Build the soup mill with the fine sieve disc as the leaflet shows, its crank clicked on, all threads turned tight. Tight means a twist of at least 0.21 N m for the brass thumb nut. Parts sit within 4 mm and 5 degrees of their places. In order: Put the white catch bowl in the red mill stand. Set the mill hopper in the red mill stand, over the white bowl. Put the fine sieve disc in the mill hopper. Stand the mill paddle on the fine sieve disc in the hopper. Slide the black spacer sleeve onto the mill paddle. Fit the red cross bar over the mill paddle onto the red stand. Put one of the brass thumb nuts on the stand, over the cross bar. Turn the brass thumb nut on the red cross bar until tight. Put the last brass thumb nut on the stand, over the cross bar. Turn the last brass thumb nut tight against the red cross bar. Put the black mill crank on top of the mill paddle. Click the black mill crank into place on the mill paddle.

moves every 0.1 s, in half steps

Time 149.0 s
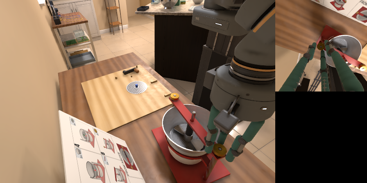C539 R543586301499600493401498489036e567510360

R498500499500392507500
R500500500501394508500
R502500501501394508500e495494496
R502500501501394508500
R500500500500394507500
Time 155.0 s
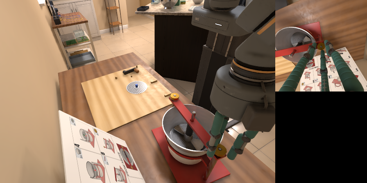C539 R543586301499600494583498445036e562502360

R499500502501396508500
R500500500500394507500
R500500500501394506500
R500500500503394507500
R500500500501394508500
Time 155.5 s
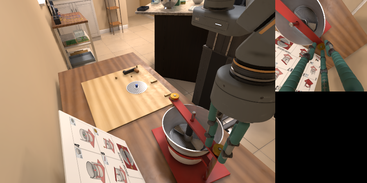C539 R543586301498600494591504541036e560503361

R500500500500410507489
R500500500500484500500
R499500502499564494500
R500502500500600493500
R499500502500608493500
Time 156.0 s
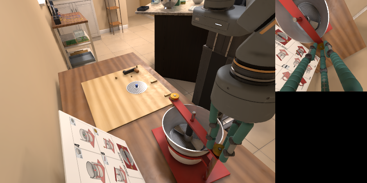C539 R543586300498600494593504536028e560502361

R499500502500608493500
R500500503499606492496
R500500503499606492500
R500500500499606492500
R500500500499606492500e512504494
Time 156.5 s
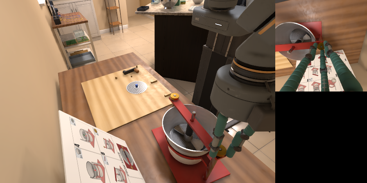C539 R542586301498600494580498439028e562503360

R500500500499606492500
R500500500500606493500
R500500500499606492500
R500500500499606492500
R500500500499606492500
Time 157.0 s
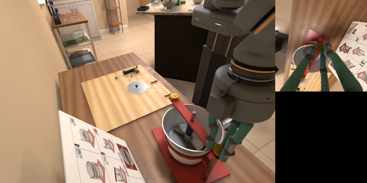C539 R543586301499600494490494401028e564504360

R500500500500606493500
R500500500499606492500
R501500498499606492500e510520500
R500500497500606493500
R500500497499606494500
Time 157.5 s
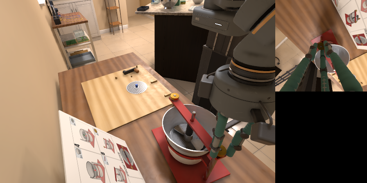C539 R543586301499600494410497456028e566509360

R498498499497606493500
R498498499497606493500
R498498499499598492500
R498498499499560494500
R498498499500522497500
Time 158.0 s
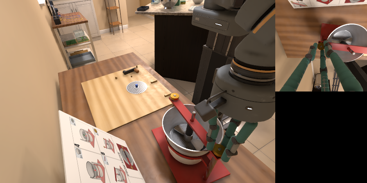C539 R543586301499600493408502540028e568512360

hold
hold
R497500500499454504510
R497500500500408507508e499488502
R499500502500394507500
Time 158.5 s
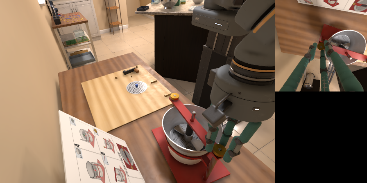C539 R542586301499600493400499510035e567511360

R501500498500394507500
R500500500501394508500
R502500501501392508500
R500500500500394507500
R500500500500396507500
